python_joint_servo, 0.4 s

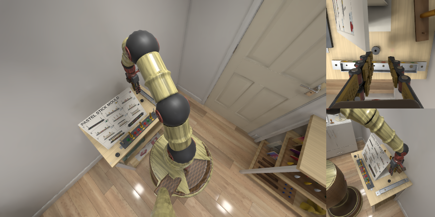R joints 18 26 26 83 0 45 -110, 621 -190 968, -1 1 -100, 100 4 -1, 32. Torso joints 280. Base. Camera 24 138 1755, 33 -38 -86, -75 -67 0
arm.servo_j([0.314, 0.453, 0.460, 1.455, 0.007, 0.785, -1.928])
arm.gripper.move(0.032)
torso.move(0.280)
base.move(0.000, 0.000, 0.000)

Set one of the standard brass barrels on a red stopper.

arm.servo_j([0.215, 0.649, 0.393, 1.238, 0.007, 0.859, -1.825])
